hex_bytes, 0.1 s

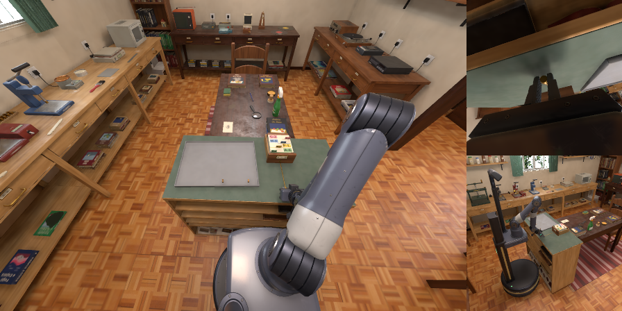R 265 715 351, 1 76 64, -100 -1 3, 15. Base. Head 1 51. Camera 1598, 0 78 62, 100 0 0

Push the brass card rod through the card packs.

7FA800807800800800EBB800800800800800
